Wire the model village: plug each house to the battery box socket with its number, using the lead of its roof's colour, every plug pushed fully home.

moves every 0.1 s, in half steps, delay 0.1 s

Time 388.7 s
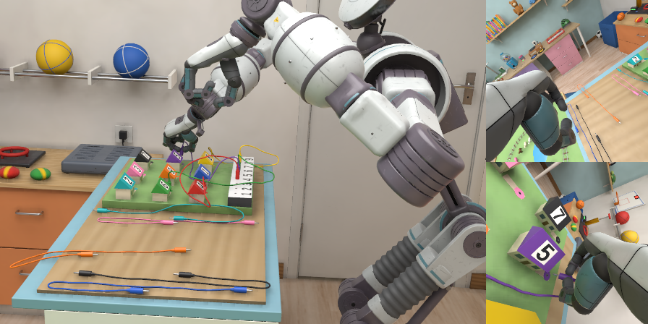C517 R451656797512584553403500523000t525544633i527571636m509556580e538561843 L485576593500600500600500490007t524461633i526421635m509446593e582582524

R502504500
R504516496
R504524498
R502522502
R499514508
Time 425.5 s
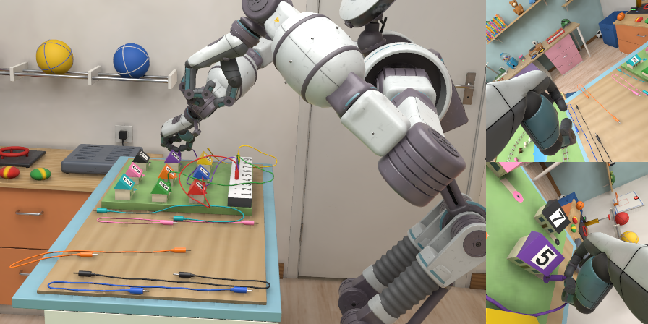C517 R448655793512584553403500523000t521547634i529565635m509556579e534561840 L485576593500600500600500490007t524461633i526421635m509446593e583582524

R498506486
R498506486
hold
hold
hold
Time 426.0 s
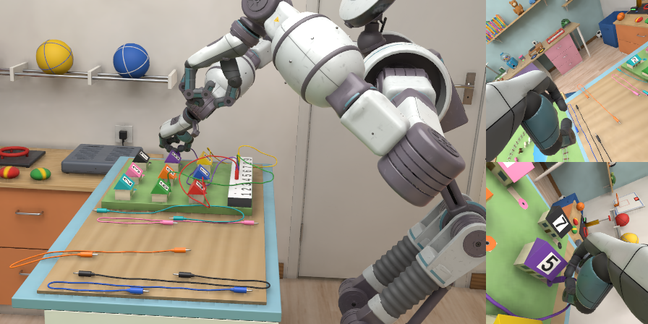C517 R448655791513584553403500523000t520547633i529565635m509556579e532562839 L485576593500600500600500490007t524461633i526421635m509446593e583582524

R500506500t505510495i501491495
Rt506514492i502487492
R500510498t506515492i502486492
R502512500
R504516500500500500500t506515492
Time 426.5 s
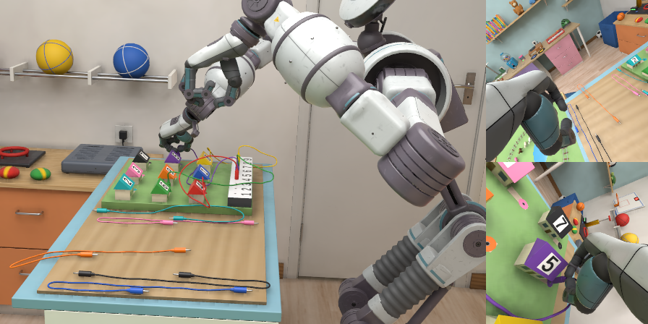C517 R447656790512584553403500523000t520547633i528564634m509556579e532562839 L485576593500600500600500490007t524461633i526421635m509446593e583582524

R504518502
R504518502
hold
R504516504
R504512504
